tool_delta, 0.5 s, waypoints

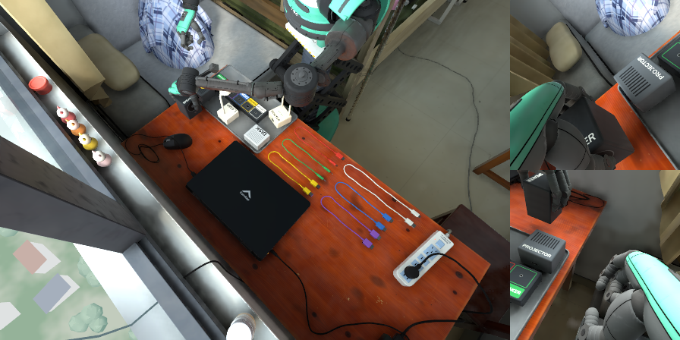R -273 771 916, 26 93 -27, -70 -1 -71, 15, tips 17 26 106, 17 68 108, 6 44 74, -10 40 66, -21 39 60. L -273 783 645, -1 100 -1, 64 0 -77, 59, tips 14 -9 125, 21 -83 125, 4 -82 125, -12 -81 122, -27 -83 110. Base. Camera 878, -3 91 41, 100 3 0

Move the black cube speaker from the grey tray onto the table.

R500500500500500500499t500500500i500500500m500500499r500500499l500500500 L495503523500500502485t504441477i499536491m500520495r501510499l500500500 B500500500
